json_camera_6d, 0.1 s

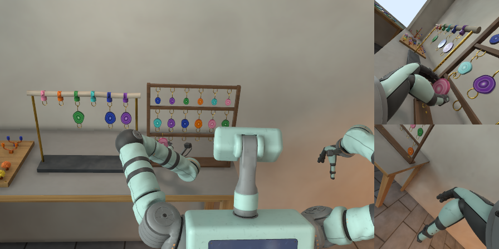R 492 154 1231, -6 88 46, -8 -47 88, 81, tips 13 -10 103, 18 89 104, 3 90 105. L -102 80 1464, -7 -46 88, 100 -2 7, 38, tips 13 -14 105, 17 -63 106, 3 -65 106. Base. Camera 1707, 6 -88 -47
{"right": {"position": [0.492, 0.154, 1.231], "rotation": [-0.995, -0.016, -0.096, -0.078, -0.468, 0.880], "gripper": 0.081, "thumb": [0.013, -0.010, 0.103], "index": [0.018, 0.089, 0.104], "middle": [0.003, 0.090, 0.105]}, "left": {"position": [-0.102, 0.080, 1.464], "rotation": [0.015, -0.885, -0.465, 0.997, -0.020, 0.071], "gripper": 0.038, "thumb": [0.013, -0.014, 0.105], "index": [0.017, -0.063, 0.106], "middle": [0.003, -0.065, 0.106]}, "base": [0.000, 0.000, 0.000]}

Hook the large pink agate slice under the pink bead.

{"right": {"position": [0.491, 0.154, 1.230], "rotation": [-0.995, -0.015, -0.096, -0.077, -0.468, 0.880], "gripper": 0.081, "thumb": [0.013, -0.010, 0.103], "index": [0.018, 0.089, 0.104], "middle": [0.003, 0.090, 0.105]}, "left": {"position": [-0.154, 0.069, 1.453], "rotation": [0.006, -0.884, -0.468, 0.997, -0.028, 0.067], "gripper": 0.023, "thumb": [0.014, -0.027, 0.102], "index": [0.017, -0.055, 0.104], "middle": [0.003, -0.058, 0.104]}, "base": [0.000, 0.000, 0.000]}
